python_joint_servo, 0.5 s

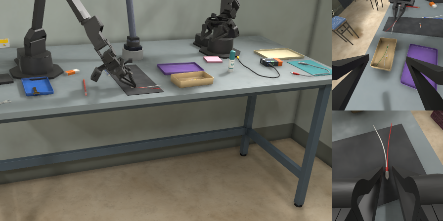R joints 36 13 127 71 20 82, 363 -169 796, 23 57 -79, 94 -35 1, 16. L joints 30 -11 127 56 39 86, 340 187 948, 21 -72 -66, -98 -13 -17, 66. Camera 1806 -864 1416, -78 46 -41, 48 87 6
right.servo_j([0.624, 0.224, 2.221, 1.244, 0.355, 1.428])
right.gripper.move(0.016)
left.servo_j([0.522, -0.184, 2.211, 0.979, 0.677, 1.493])
left.gripper.move(0.066)

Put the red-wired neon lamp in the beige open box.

right.servo_j([0.629, 0.230, 2.226, 1.304, 0.354, 1.383])
right.gripper.move(0.000)
